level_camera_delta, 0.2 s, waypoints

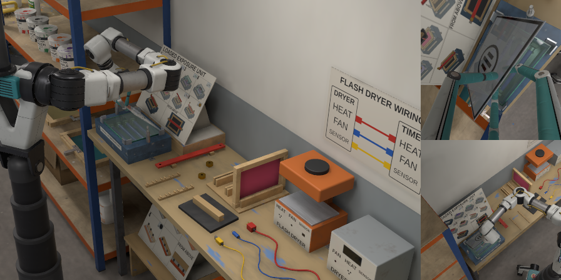R -319 1147 2254, 34 91 22, -77 40 -50, 31, tips 0 10 192, 19 21 200, -18 21 200. Base. Camera 1331, 1 50 86, 100 -1 0

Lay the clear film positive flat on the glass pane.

R485526491500500500501t500489502i506501500m494501500 B500500500
